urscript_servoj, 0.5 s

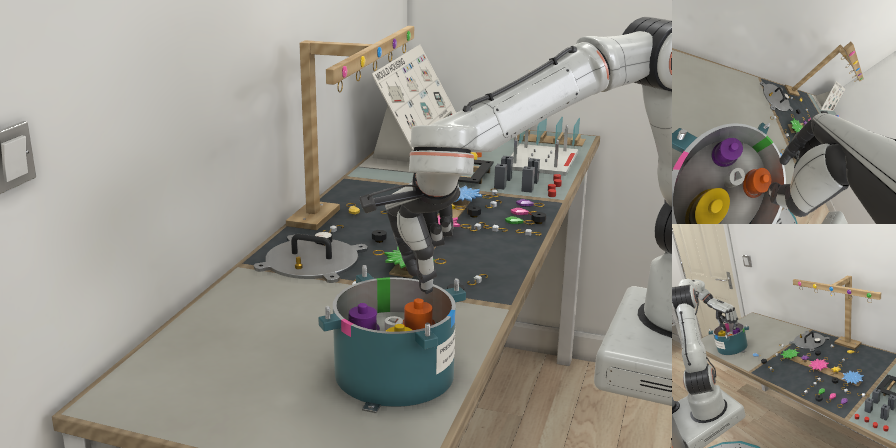R joints -56 18 89 -73 113 69, 446 341 167, -10 -14 -99, 67 -74 4, 20, tips 21 38 177, 22 96 178, 9 62 105, -14 57 94, -30 56 84. Torso joints 374. Base. Camera -49 1576 790, 43 -82 -37, -89 -45 -3
servoj([-0.9851, 0.3215, 1.5502, -1.2671, 1.9751, 1.2055])
rq_move(218)
set_thumb([0.021, 0.038, 0.177])
set_index([0.022, 0.096, 0.178])
set_middle([0.009, 0.062, 0.105])
set_ring([-0.014, 0.057, 0.094])
set_little([-0.030, 0.056, 0.084])
set_torso([0.374])
set_base([0.000, 0.000, 0.0000])

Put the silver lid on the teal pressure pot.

servoj([-0.9853, 0.3241, 1.5481, -1.2692, 1.9788, 1.2030])
rq_move(151)
set_thumb([0.020, 0.007, 0.180])
set_index([0.023, 0.128, 0.181])
set_middle([0.007, 0.074, 0.150])
